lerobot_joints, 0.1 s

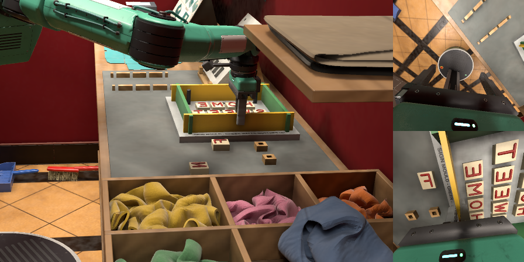R joints 67 78 -78 100 -97 80 -130, 514 -524 61, 0 0 -100, 48 88 0, 9. L joints 103 33 -79 132 110 -96 111, 359 82 284, 0 0 -100, 17 -99 0, 110. Torso joints 610. Base. Camera -551 -1678 636, 58 73 -37, 79 -61 4
{"right_j1.pos": 66.7, "right_j2.pos": 78.3, "right_j3.pos": -77.6, "right_j4.pos": 99.8, "right_j5.pos": -96.6, "right_j6.pos": 80.3, "right_j7.pos": -130.1, "right_grip.pos": 8, "left_j1.pos": 102.7, "left_j2.pos": 32.5, "left_j3.pos": -79.3, "left_j4.pos": 131.7, "left_j5.pos": 109.8, "left_j6.pos": -95.6, "left_j7.pos": 110.7, "left_grip.pos": 100, "t1.pos": 609.9, "forward.pos": 0.0, "left.pos": 0.0, "turn_left.pos": 0.0}

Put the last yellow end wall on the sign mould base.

{"right_j1.pos": 66.8, "right_j2.pos": 78.2, "right_j3.pos": -77.6, "right_j4.pos": 99.6, "right_j5.pos": -96.5, "right_j6.pos": 80.4, "right_j7.pos": -130.2, "right_grip.pos": 27, "left_j1.pos": 102.7, "left_j2.pos": 32.6, "left_j3.pos": -79.3, "left_j4.pos": 131.7, "left_j5.pos": 109.8, "left_j6.pos": -95.5, "left_j7.pos": 110.7, "left_grip.pos": 100, "t1.pos": 610.1, "forward.pos": 0.0, "left.pos": -0.1, "turn_left.pos": 0.0}
